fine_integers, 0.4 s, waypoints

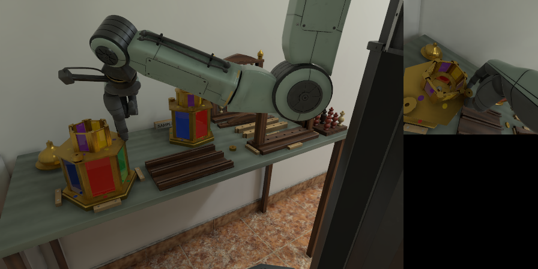R 498 -78 156, 0 -2 -100, 46 -89 2, 14, tips 15 33 149, 26 79 150, 8 54 79, -13 50 70. Base. Camera 201 469 423, 14 -89 -43, -99 -15 -1
49802,-7769,15567,30351,7340,-113,1443,1539,3311,14889,2563,7943,15032,850,5384,7913,-1342,5035,7026,0,0,0

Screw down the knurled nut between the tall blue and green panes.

49800,-7777,15576,30351,7338,-113,36,730,4714,14908,3480,6589,14944,849,5383,8227,-1343,5033,7364,-4,0,3
